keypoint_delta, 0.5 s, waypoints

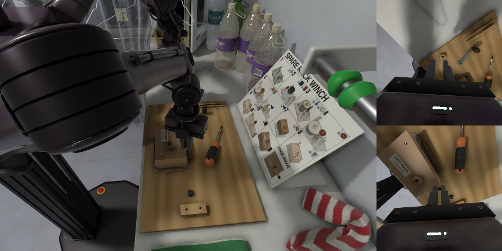R -4 504 400, 0 100 0, 95 0 -33, 8. L -59 471 729, 0 100 0, 82 0 -58, 19. Base. Camera 626, 0 72 69, 100 0 0

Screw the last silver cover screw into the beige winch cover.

R479509584509500481490500521 L500500501 B500500500
